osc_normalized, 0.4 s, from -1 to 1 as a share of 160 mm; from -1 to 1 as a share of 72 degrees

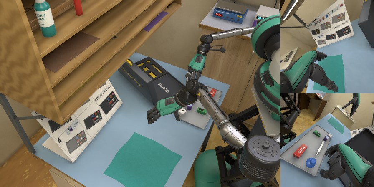R 297 -304 896, -2 3 -100, 44 90 2, 52, tips 15 13 124, 24 80 125, 6 80 125, -10 40 66, -21 39 59. L 489 99 1021, 0 0 -100, -100 0 0, 96, tips 15 12 123, 21 -106 124, 4 -106 125, -13 -107 122, -28 -104 102. Base. Camera 536 775 1846, 6 -70 -71, -100 -8 0

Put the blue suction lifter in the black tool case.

[-0.219, 0.061, 0.009, -0.019, -0.020, 0.098, -0.08, 0.000, 0.000, 0.000, 0.000, 0.000, 0.000, 0.000, 0.000, 0.000, 0.000, 0.000, 0.000, 0.000, 0.000, 0.000, 0.000, 0.000, 0.000, 0.000, 0.000, 0.000, -1.00, 0.000, 0.000, 0.000, 0.000, 0.000, 0.000, 0.000, 0.000, 0.000, 0.000, 0.000, 0.000, 0.000, 0.000, 0.000, 0.000, 0.000, 0.000]
